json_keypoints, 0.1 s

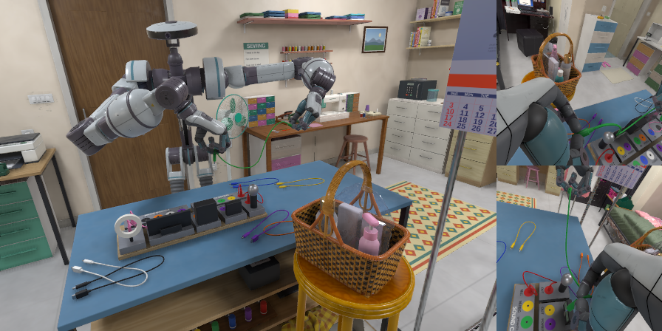R 668 126 272, -17 -1 -98, 26 96 -6, 0, tips 24 49 133, 27 69 136, 8 55 82. L 598 441 323, -9 -67 -74, -99 -3 15, 0, tips 24 -45 133, 27 -69 135, 8 -56 79. Base. Camera 1617 83 576, -92 16 -35, 19 98 -4
{"right": {"points": [688.8, 127.7, 389.9, 665.3, 116.5, 272.3, 670.5, 135.8, 271.1], "thumb": [24.3, 48.5, 133.4], "index": [27.4, 69.0, 136.0], "middle": [8.4, 55.1, 81.8]}, "left": {"points": [609.5, 521.1, 412.3, 588.5, 441.0, 324.9, 608.3, 441.5, 322.0], "thumb": [24.5, -45.2, 132.7], "index": [27.2, -69.4, 135.5], "middle": [8.5, -55.6, 78.5]}, "base": [0.0, 0.0, 0.000]}

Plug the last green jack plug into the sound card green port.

{"right": {"points": [679.1, 112.4, 350.1, 669.8, 99.3, 230.8, 670.9, 119.3, 230.2], "thumb": [25.3, 55.5, 130.4], "index": [28.5, 62.0, 132.0], "middle": [8.4, 56.1, 78.8]}, "left": {"points": [592.1, 461.5, 401.4, 572.0, 376.2, 318.8, 591.7, 377.1, 315.5], "thumb": [25.3, -50.1, 130.7], "index": [28.4, -63.4, 132.1], "middle": [8.5, -55.7, 79.3]}, "base": [0.0, 0.1, 0.000]}
